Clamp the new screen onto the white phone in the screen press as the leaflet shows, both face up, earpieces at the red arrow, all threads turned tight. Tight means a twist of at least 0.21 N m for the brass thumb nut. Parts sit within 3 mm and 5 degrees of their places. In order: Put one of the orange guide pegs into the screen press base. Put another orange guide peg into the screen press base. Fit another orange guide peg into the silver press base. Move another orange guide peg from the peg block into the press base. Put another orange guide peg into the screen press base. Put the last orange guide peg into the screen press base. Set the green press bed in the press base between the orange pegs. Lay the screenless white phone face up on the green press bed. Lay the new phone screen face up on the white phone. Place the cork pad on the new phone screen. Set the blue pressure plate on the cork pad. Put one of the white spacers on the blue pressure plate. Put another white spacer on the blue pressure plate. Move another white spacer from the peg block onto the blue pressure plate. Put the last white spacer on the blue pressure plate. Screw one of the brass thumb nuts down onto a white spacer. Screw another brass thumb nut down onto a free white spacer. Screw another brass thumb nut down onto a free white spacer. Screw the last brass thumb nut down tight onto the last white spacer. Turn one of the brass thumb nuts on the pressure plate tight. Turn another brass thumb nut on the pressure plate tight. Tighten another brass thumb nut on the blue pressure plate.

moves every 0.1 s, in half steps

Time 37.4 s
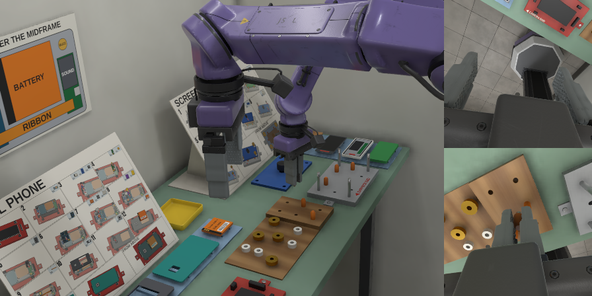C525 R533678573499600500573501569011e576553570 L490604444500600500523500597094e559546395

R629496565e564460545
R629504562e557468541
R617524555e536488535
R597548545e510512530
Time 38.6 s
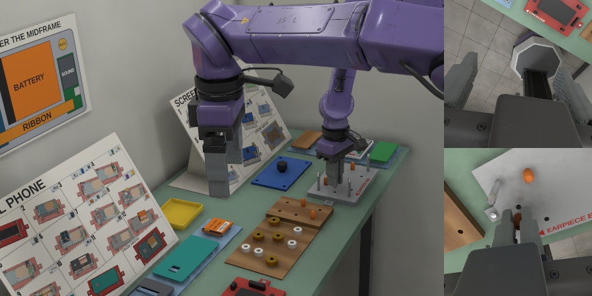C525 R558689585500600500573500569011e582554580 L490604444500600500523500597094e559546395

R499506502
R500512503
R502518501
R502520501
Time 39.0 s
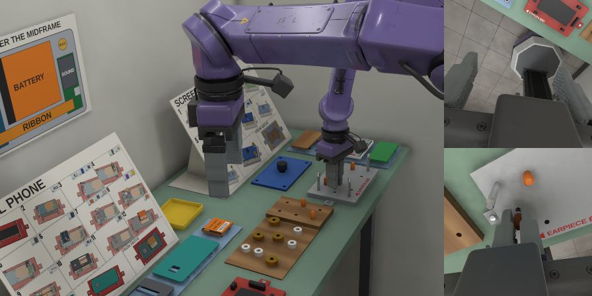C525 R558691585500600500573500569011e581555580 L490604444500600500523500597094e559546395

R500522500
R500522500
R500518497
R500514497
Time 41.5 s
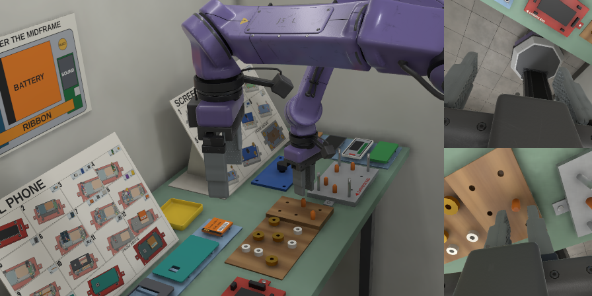C525 R536685570500600500573500569024e574555570 L490604444500600500523500597094e559546395

hold
hold
hold
hold
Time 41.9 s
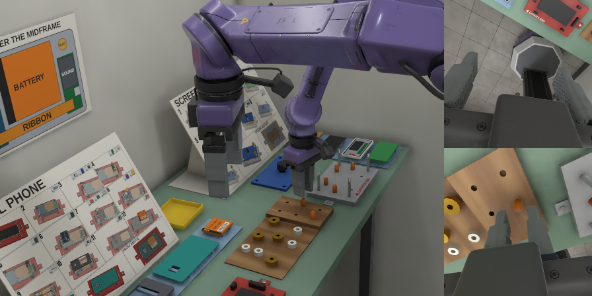C525 R536685570500600500573500569024e574556570 L490604444500600500523500597094e559546395

R499512502
R499524502
R499532502
R500536500
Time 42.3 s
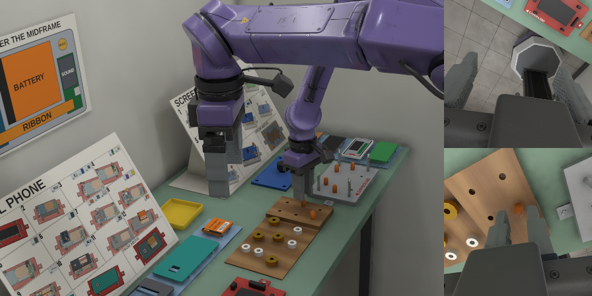C525 R536689570500600500573500569024e572558570 L490604444500600500523500597094e559546395

R500536500
R503534500
R500526500
R502518501
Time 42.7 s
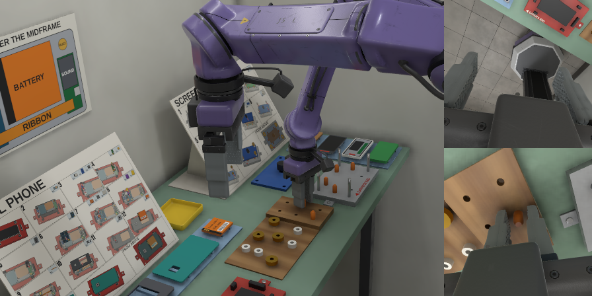C525 R536694570500600500573500569024e570562569 L490604444500600500523500597094e559546395

hold
hold
R500502500
R500500500500500500476
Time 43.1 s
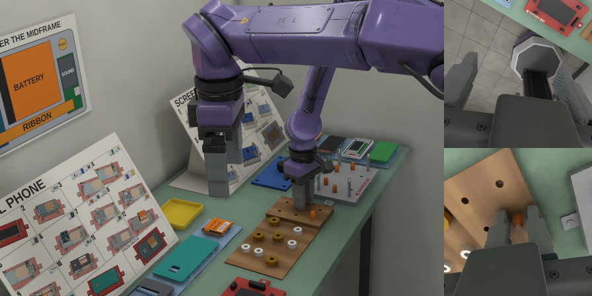C525 R536695570500600500573500569024e569563569 L490604444500600500523500597094e559546395

hold
hold
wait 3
R500482500
R500462500
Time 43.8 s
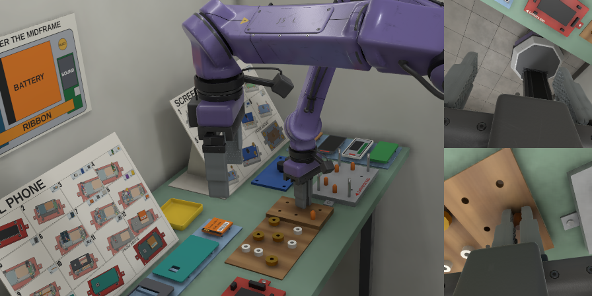C525 R536694570500600500573500569011e569562569 L490604444500600500523500597094e559546395

R503440502
R509430507
R536430525
R562438548
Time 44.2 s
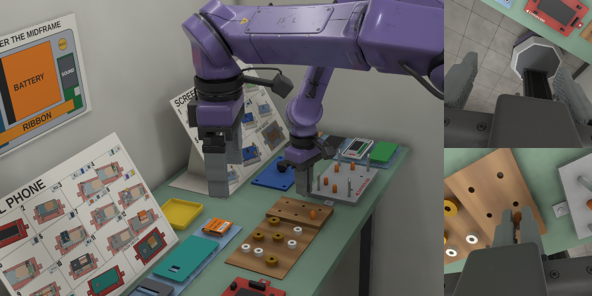C525 R537685571500600500573500569011e575554570 L490604444500600500523500597094e559546395

R590454567
R606470579
R614484585
R615494587
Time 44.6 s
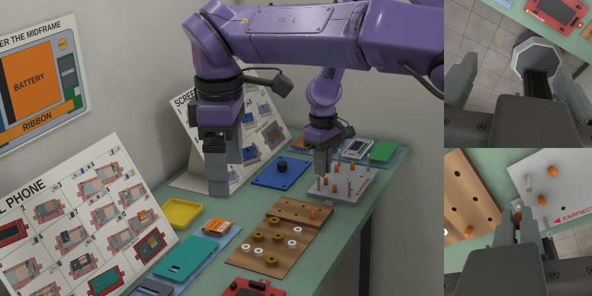C525 R552678582499600500573501569011e587547577 L490604444500600500523500597094e559546395

R618504586e572488561
R616514585
R612530581
R602546574
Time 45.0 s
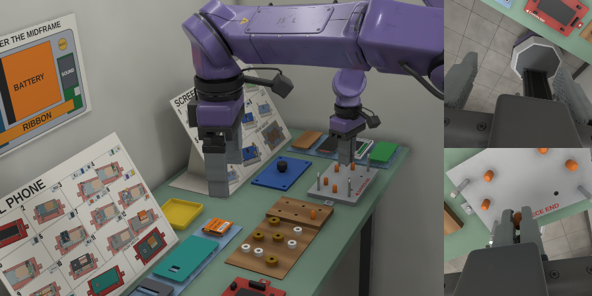C525 R570680596499600499573501569011e598546587 L490604444500600500523500597094e559546395

R577556557
R549556538
R525542520
hold
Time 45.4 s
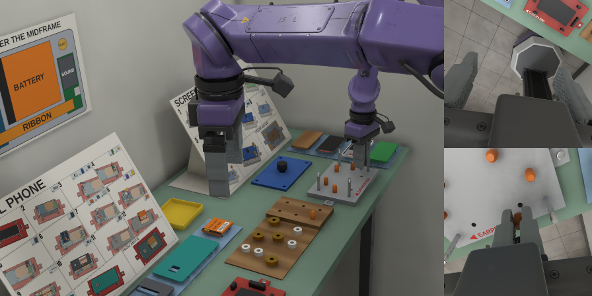C525 R580688603500600500573501569011e598552594 L490603444500600500523500597094e559546395

hold
hold
R500500500
hold
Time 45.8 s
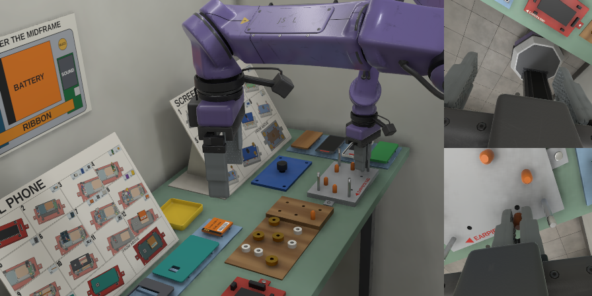C525 R580689603500600500573500569011e598553594 L490604444500600500523500597094e559546395

hold
R498506499
R500512497
R500516497
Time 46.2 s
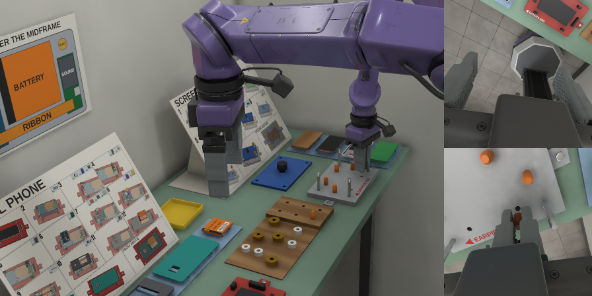C525 R580690603500600500573500569011e597553594 L490604444500600500523500597094e559546395

R500520500
R499522502
R500522500
R501518498
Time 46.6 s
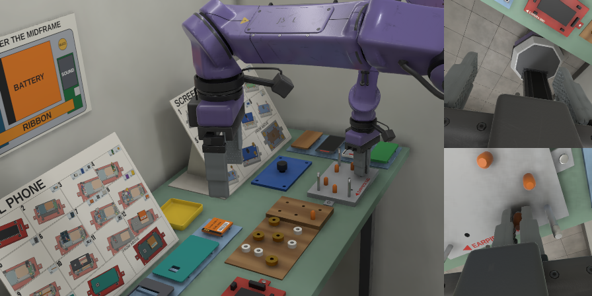C525 R580694603500600500573500569011e594556595 L490604444500600500523500597094e559546395

R502514497
hold
hold
hold
hold
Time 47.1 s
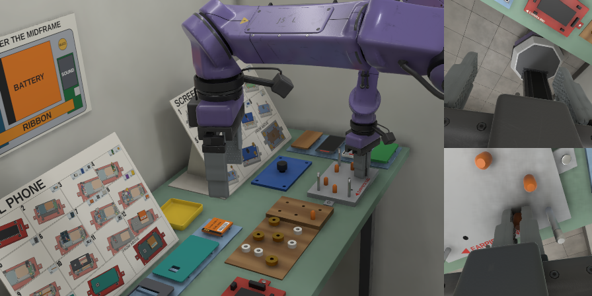C525 R580695603500600500573500569011e593557595 L490604444500600500523500597094e559546395

R503500500500500500513
hold
hold
R500500500
R500488500
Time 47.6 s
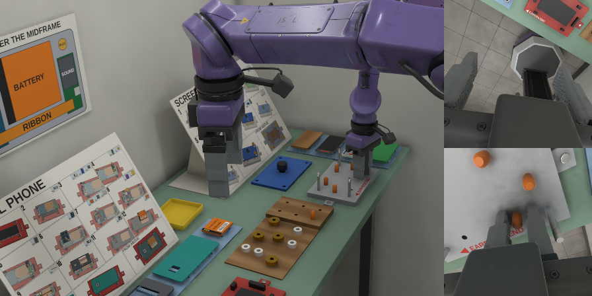C525 R580695603500600500573500569024e593557595 L490604444500600500523500597094e559546395

R500468500
R498446499
R498430496
R485428481
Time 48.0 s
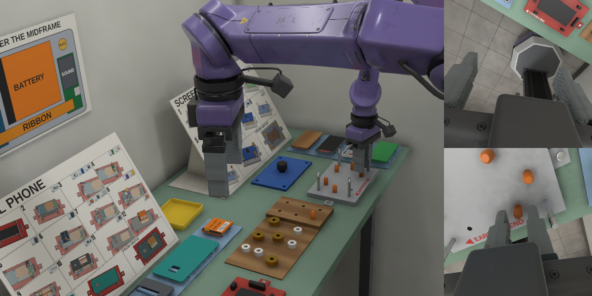C525 R580689603499600500573500569024e597552593 L490604444500600500523500597094e559546395

R460434451498502499500
R433450420498508499500
R413466397500516500500
R404482385500522500500
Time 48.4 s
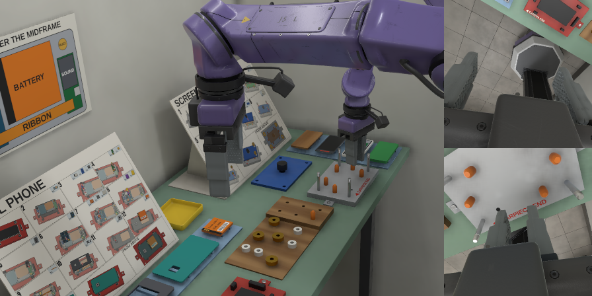C525 R572680593500600500575500566024e596545584 L490603444500600500523500597094e559546395

R402492378500524500500e428498414
R400498377498524499500
R400502374497524500500
R400508374497522500500
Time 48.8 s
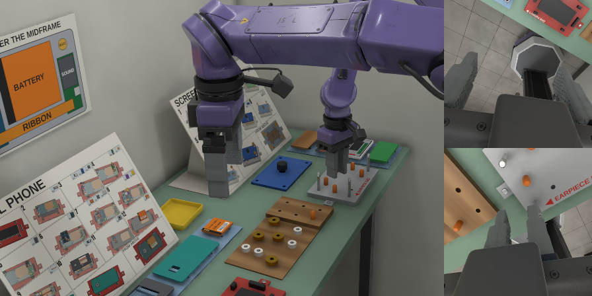C525 R556678575500600501583499556024e585545570 L490604444500600500523500597094e559546395

R400518377499520502500
R413528390499516502500
R433540413
R457540444
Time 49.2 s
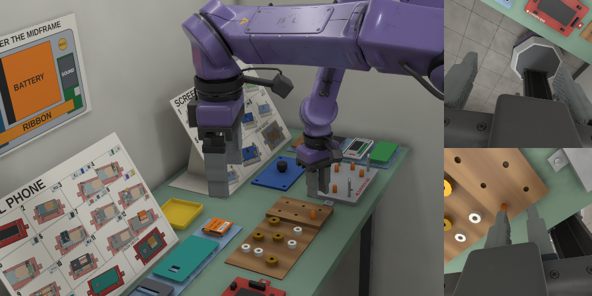C525 R542682558500600501588499548024e575550557 L490604444500600500523500597094e559546395

R479528471
R491514488
hold
hold
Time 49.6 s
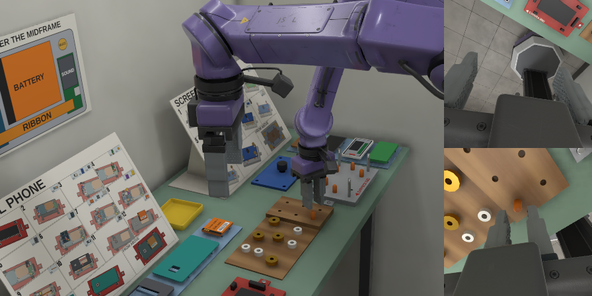C525 R540685554500600500588500547024e572553555 L490603444500600500523500597094e559546395

hold
hold
R499512502
R499524504
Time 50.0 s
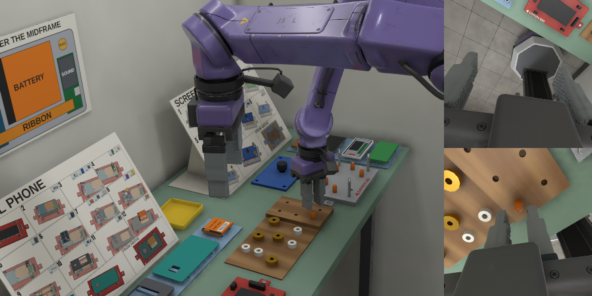C525 R539686554500600500588500547024e571553555 L490604444500600500523500597094e559546395

R499532504
R499534502
R500534500
R500534500
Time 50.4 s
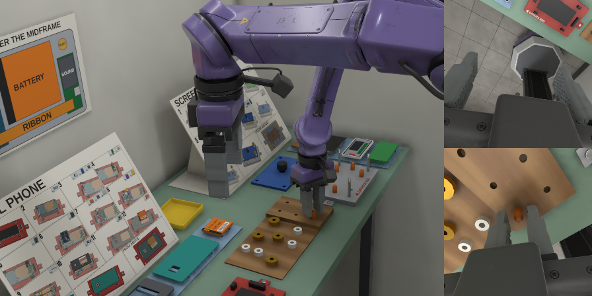C525 R539692555500600500588500547024e569557555 L490604444500600500523500597094e559546395

R500528500
R500520500
hold
hold
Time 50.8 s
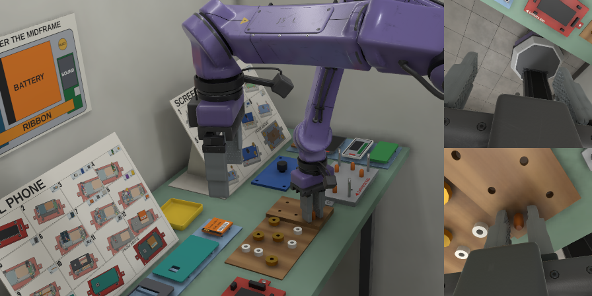C525 R539695555500600500588500547024e567560555 L490604444500600500523500597094e559546395

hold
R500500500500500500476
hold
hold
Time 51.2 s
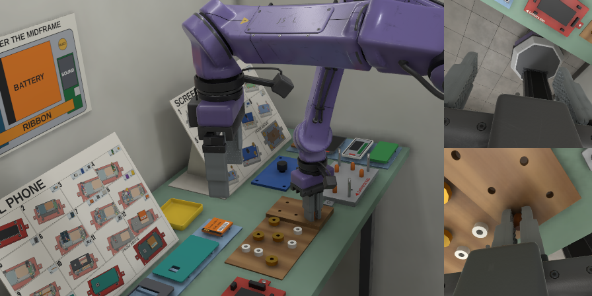C525 R539695555500600500588500547011e567560555 L490604444500600500523500597094e559546395

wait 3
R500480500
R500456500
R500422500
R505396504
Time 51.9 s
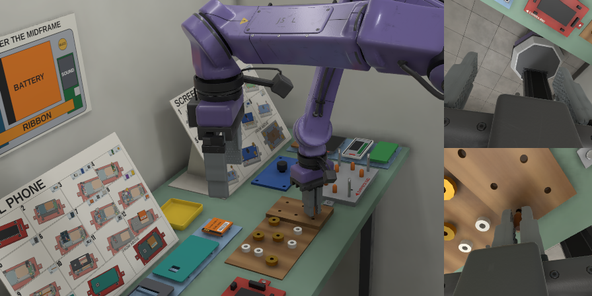C525 R539690555500600500588500547011e569556555 L490604444500600500523500597094e559546395

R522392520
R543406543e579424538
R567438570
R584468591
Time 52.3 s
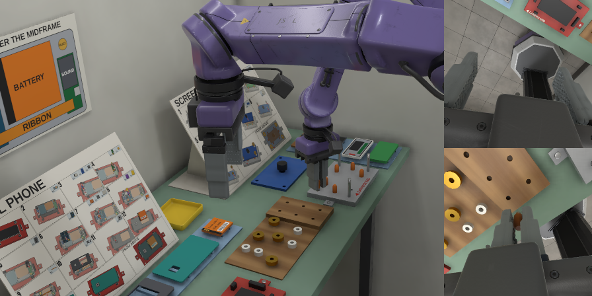C525 R544674560499600500588500547012e581544559 L490604444500600500523500597094e559546395

R596488602
R600498606
R602504604
R598514599
